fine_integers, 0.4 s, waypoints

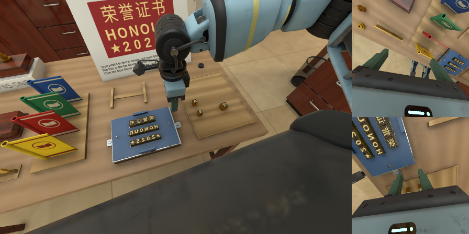R 467 -112 68, 1 1 -100, 99 -16 1, 40. L 450 350 233, 0 0 -100, 20 -98 0, 110. Base. Head -20 58. Camera 200 -24 427, 49 -18 -85, -35 -94 0
46743,-11188,6794,-23919,-20350,-142,4048,44988,34989,23307,-31228,-3171,-38,11000,0,0,0,-3535,10150

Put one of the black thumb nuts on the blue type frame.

56940,-21962,6509,-24796,-19417,-135,4048,44989,34992,23312,-31223,-3171,-30,11000,0,0,-1,-3523,10142
